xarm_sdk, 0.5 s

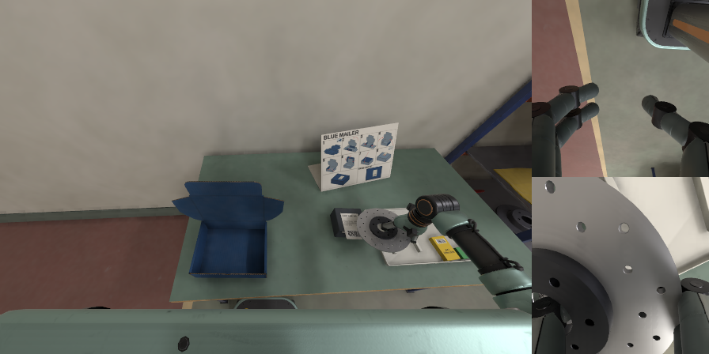R 377 -500 906, -1 -2 -100, -41 -91 2, 0, tips 0 -7 128, 12 4 128, -12 4 127. L -144 284 702, -24 0 -97, 0 -100 -1, 44, tips 0 31 145, 12 -30 147, -12 -30 147. Base. Head 0 52. Camera 128 -3 1595, 62 0 -78, 0 -100 0
right.set_servo_cartesian([377.4, -499.6, 905.7, 178.8, 0.0, -24.0])
right.set_gripper_position(0)
right.move_thumb(0.0, -6.9, 128.2)
right.move_index(11.5, 3.7, 127.8)
right.move_middle(-11.5, 3.7, 127.3)
left.set_servo_cartesian([-143.7, 283.9, 702.3, -179.7, 14.0, 0.2])
left.set_gripper_position(299)
left.move_thumb(0.0, 31.3, 145.4)
left.move_index(11.5, -30.1, 146.5)
left.move_middle(-11.5, -30.2, 146.9)
base.move(0.0, 0.0, 0.0)
head.move(0.0, 51.5)

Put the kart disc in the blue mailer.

right.set_servo_cartesian([379.2, -460.2, 924.5, 180.0, 0.0, -0.4])
right.move_thumb(0.0, 4.1, 119.2)
right.move_index(11.5, -1.6, 125.8)
right.move_middle(-11.5, -0.3, 126.3)
left.set_servo_cartesian([-144.2, 284.5, 701.9, -179.8, 14.0, 0.1])
left.set_gripper_position(300)
left.move_thumb(0.0, 31.4, 145.3)
left.move_index(11.5, -30.2, 146.5)
left.move_middle(-11.5, -29.5, 146.8)
base.move(0.0, -0.1, 0.0)
head.move(-0.1, 51.5)
